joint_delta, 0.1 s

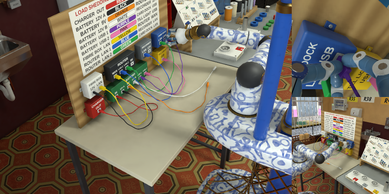R joints 90 95 98 115 52 -41 40, 632 -235 185, 92 -1 -40, -40 1 -92, 6, tips 0 -5 140, 13 3 145, -13 2 145. Torso joints 557. Base. Camera -273 1089 975, 52 -61 -60, -80 -60 -8

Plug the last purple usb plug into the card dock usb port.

R489500497487497504499495t500490505i498503499m502503499 B500500500
